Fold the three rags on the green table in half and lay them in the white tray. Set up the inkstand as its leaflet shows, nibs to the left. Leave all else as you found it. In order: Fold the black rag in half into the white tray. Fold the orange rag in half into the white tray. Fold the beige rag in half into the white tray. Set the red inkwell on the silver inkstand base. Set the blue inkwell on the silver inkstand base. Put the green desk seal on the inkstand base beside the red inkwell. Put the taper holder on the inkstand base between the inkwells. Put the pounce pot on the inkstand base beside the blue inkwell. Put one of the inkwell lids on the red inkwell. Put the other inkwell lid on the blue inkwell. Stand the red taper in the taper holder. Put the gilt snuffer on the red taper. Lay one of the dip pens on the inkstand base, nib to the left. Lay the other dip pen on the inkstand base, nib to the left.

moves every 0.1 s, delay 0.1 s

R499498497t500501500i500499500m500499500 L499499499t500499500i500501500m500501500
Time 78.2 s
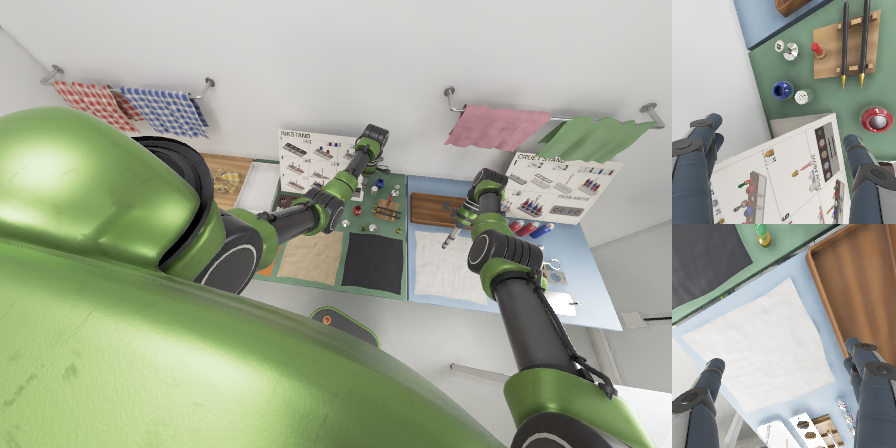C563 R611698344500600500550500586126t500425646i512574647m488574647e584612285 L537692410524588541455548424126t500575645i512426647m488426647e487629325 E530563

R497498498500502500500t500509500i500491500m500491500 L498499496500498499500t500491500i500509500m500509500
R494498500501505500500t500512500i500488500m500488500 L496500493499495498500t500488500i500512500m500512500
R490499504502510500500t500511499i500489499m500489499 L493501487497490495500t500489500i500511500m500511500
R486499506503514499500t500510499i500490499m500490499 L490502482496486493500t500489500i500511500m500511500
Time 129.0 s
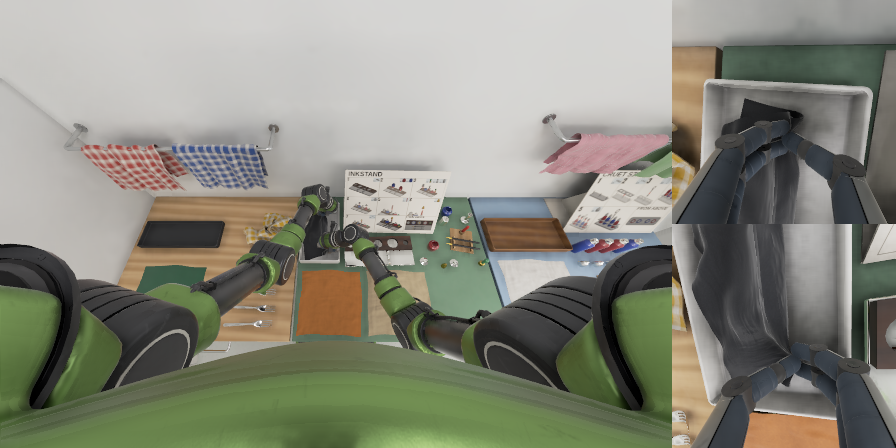C563 R486730338479597515598522499000t500509639i512516645m488517645e548653254 L484730383480595525598521499000t500507641i512497644m488498644e456640293 E500563

Rt500511492i500485493m500483493 Lt500484491i500514492m500512493
Rt500493501i500495497m500493497 Lt500498498i500499498m500498499
Rt500474505i500506500m500505500 Lt500515503i500482501m500482502
Rt500469506i500511501m500510501 Lt500521504i500482502m500477503
Rt500469505i500512502m500512502 Lt500520505i500479503m500478503
Rt500484502i500507501m500507501 Lt500510502i500488501m500488501
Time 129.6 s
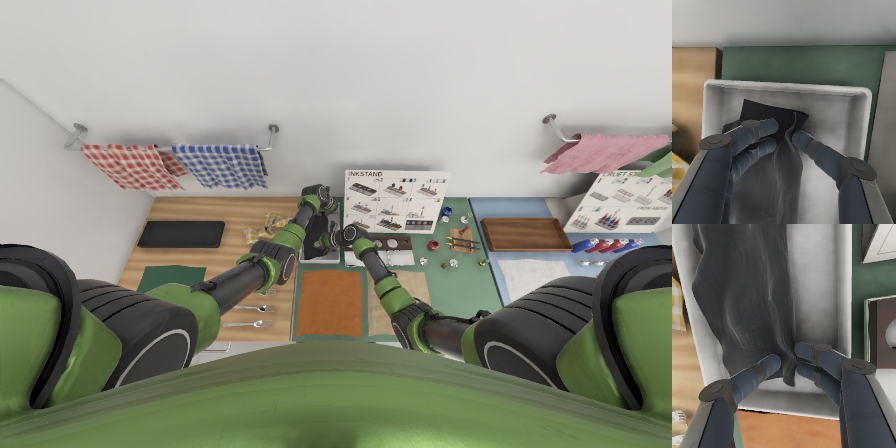C563 R486730338479597515598522499022t500483644i512522646m488522646e548653254 L484730383480595525598521499023t500522644i512482646m488481646e456640293 E500563

Lm500495500
Rt500499500 Li500498500m500499500
R500500499
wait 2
R500496499 L500496499
R499492499500500499500 L500492499500500499500
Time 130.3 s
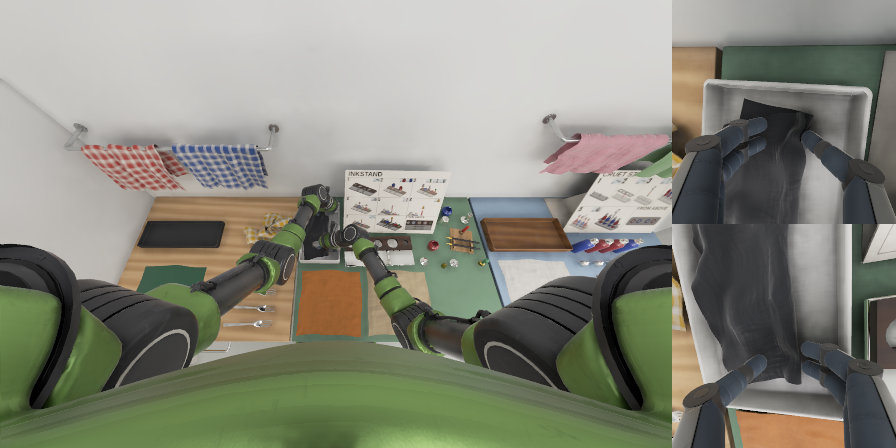C563 R486730338479597515598522499037t500472645i512527646m488527646e548653254 L484730383479595525598521499037t500528646i512473647m488473647e456640293 E500563

R499487499500500498500 L499486499500500498500
R498483499500500497500 L499482499500500497500
R498481499500500496500 L499480499500500497500
R497480498500500496500 L499480499500500496500
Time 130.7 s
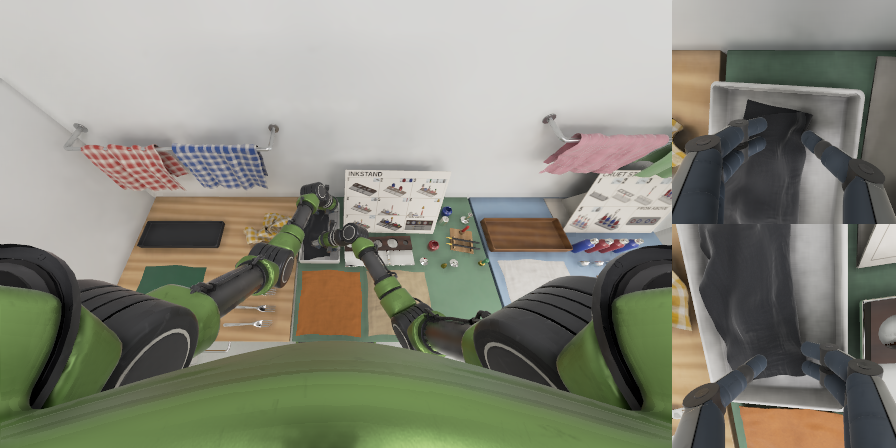C563 R486726338481597515598520499037t500472645i512527646m488527646e548654253 L484727383481595525598520499037t500528646i512473647m488473647e455641291 E500563

R496479498500500496500 L499479498500500496500
R495478497500500495500 L497478496500500495500
R492475494500500494500 L495475493500500494500
R489473490500500492500 L492472491500500492500
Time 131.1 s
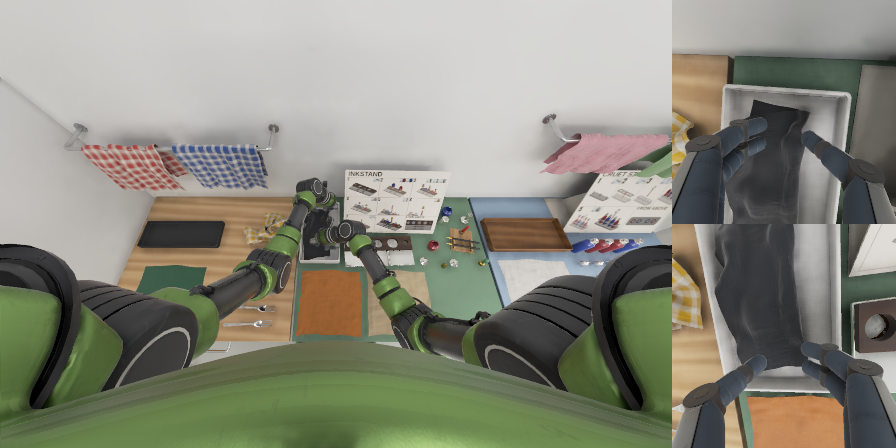C563 R485720338485598515599515499037t500472645i512527646m488527646e548654253 L483720383486596525599515499037t500528646i512473647m488473647e453643288 E500563

R487472488500500491500 L490471488500500491500
R486472487500500491500 L489471488500500491500
R487476489500500493500 L491476490500500493500
R490481492500500494500 L493482492500500495500
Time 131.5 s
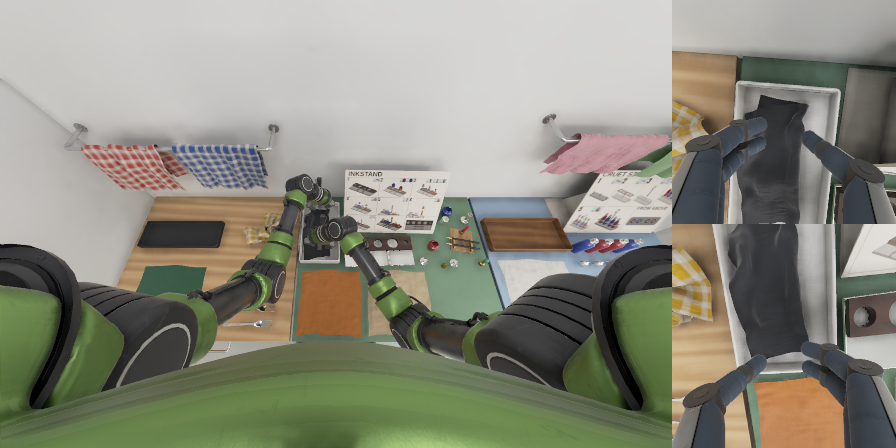C563 R481710335495599515600505499037t500472645i512527646m488527646e547654253 L481710380495597525600505499037t500528646i512473647m488473647e449646281 E500563

R495489495 L497489495500500497500
hold
hold
hold
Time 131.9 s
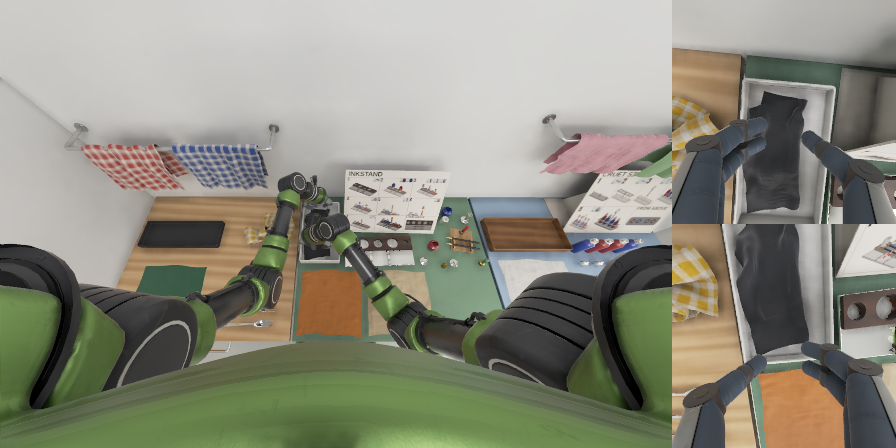C563 R479706333500599515600500499037t500472645i512527646m488527646e546653253 L479706378500597525600500499037t500528646i512473647m488473647e448648279 E500563

L500499499t500499500
Lt500489501i500503502m500503502
Lt500470501i500507506m500508506
Lt500451494i500511508m500513508
Lt500444483i500514506m500516506
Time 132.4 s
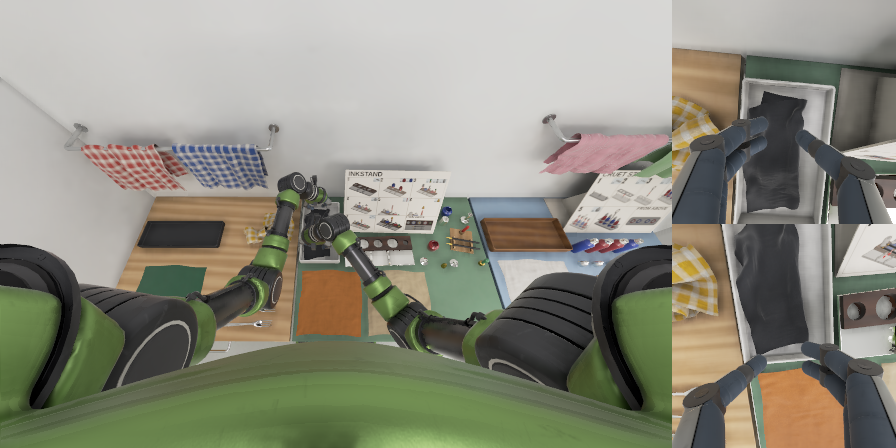C563 R479706333500599515600500499037t500472645i512527646m488527646e546653253 L479706378500597525600500499024t500516647i512475649m488475649e448648279 E500563

Li500513503m500512502
hold
Lt500484489i500505499m500504500
Lt500489491i500516495m500511497
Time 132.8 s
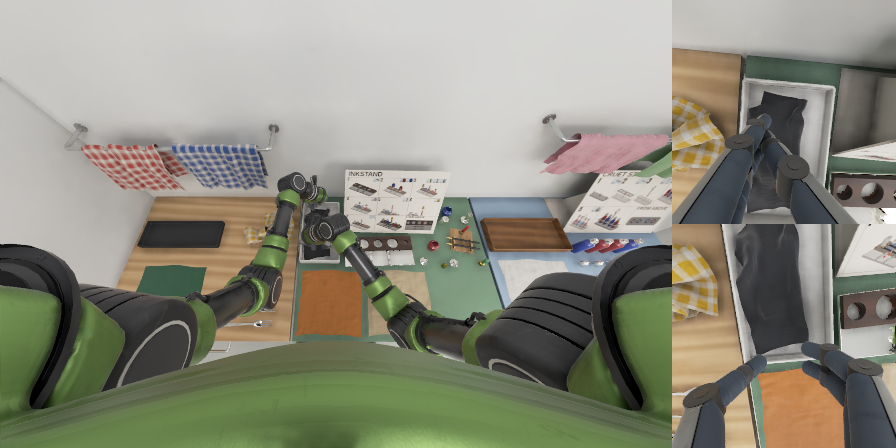C563 R479706333500599515600500499037t500472645i512527646m488527646e546653253 L479706378500597525600500499000t500478643i512476658m488477657e448648279 E500563

Lt500500497i500517485m500518485
Lt500513501i500516466m500519466
Lt500520501i500507456m500510456
Lt500519503i500503465m500503464
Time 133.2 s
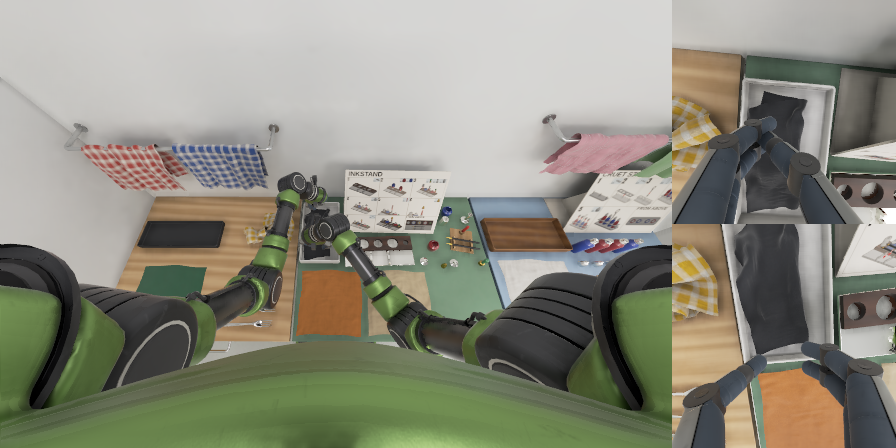C563 R479706333500599515600500499037t500472645i512527646m488527646e546653253 L479706378500597525600500499000t500480641i512486646m488485646e448648279 E500563

Lt500516506i500499479
Lt500517510i500501487m500499490
Lt500524515i500501489m500499493
R501499498 Lt500525517i500501490
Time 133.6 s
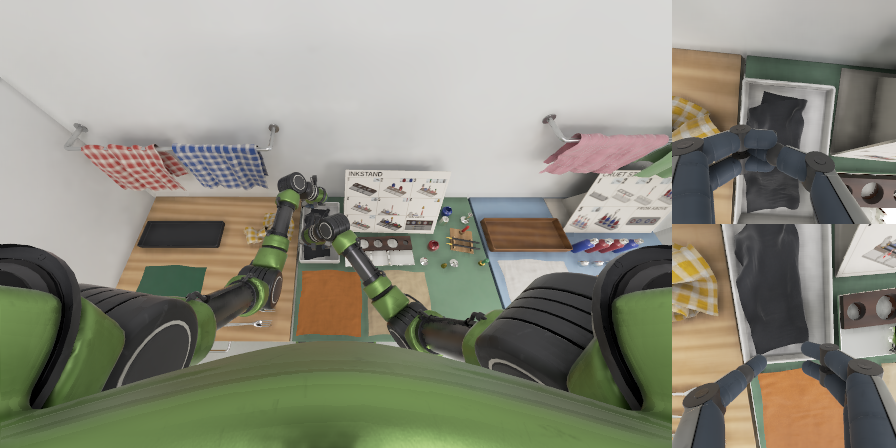C563 R479706333500599515600500499037t500472645i512527646m488527646e546653253 L479706378500597525600500499000t500475626i512486619m488486619e448648279 E500563

R507500494 L499500499t500525518m500499494
R516500487499500499500 L498502499500500501500t500526518i500500491
R528501478499500498500 L496504499500500503500
R537502470499500497500 L495505499500500504500
R542502466499500497500 L495506499500500504500t500522516i500499491m500498494
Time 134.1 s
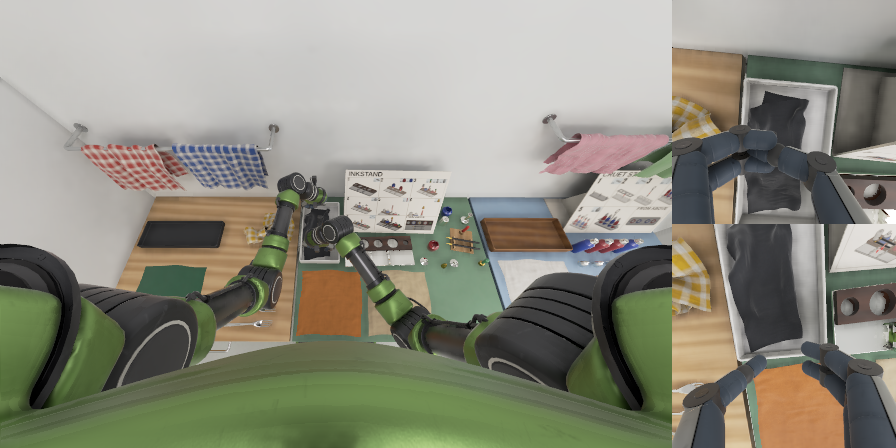C563 R483706329501599514600499499037t500472645i512527646m488527646e549654249 L478707378499597525600501499000t500475625i512485619m488486618e448648279 E500563

R544502464499500497500 L495506499500500504500t500527519
R545502465498501497500 L494507499500500504500
R545502465498501497500 L494507499500500504500t500528520i500499492m500498495
R544502465498500497500 L494507499500500505500
